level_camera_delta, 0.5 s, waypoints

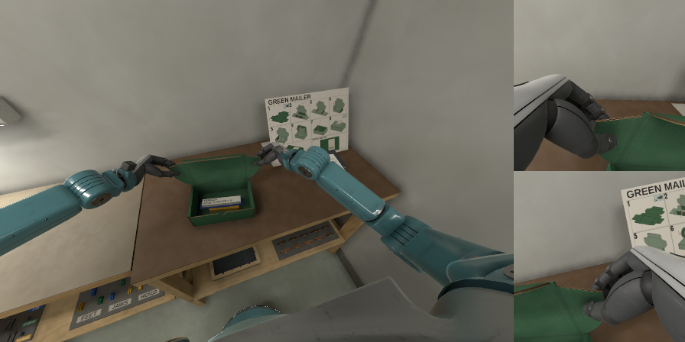R 2 423 448, -76 63 12, 15 0 99, 11, tips 16 34 125, 21 59 125, 4 61 125. L -281 423 402, 69 63 36, 46 0 -89, 13, tips 16 -30 124, 21 -58 126, 4 -58 125. Base. Head -16 47. Camera 585, 0 73 68, 100 0 0

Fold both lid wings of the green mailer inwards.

R500500500500500500489t499505499i501493500m500491500 L500500500500500500487t499492500i500508500m500508500 B500500500 E500500
